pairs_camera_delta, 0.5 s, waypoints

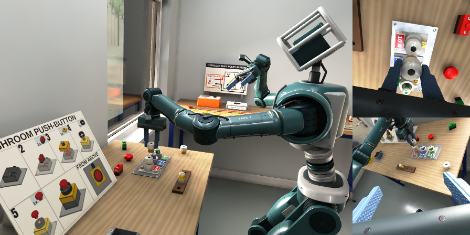R 283 -152 1241, -72 62 -33, -37 6 93, 110. L -104 114 1094, -5 97 25, -95 -13 29, 33. Base. Camera 506, 6 -97 -25

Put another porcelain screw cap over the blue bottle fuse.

R: position x=+0 y=+0 z=+0 | L: position x=+10 y=-8 z=+61 rotation rx=+1.3 ry=-16.6 rz=-4.0 grip=-8 | base forward=+0 left=+0 turn_left=+0.0
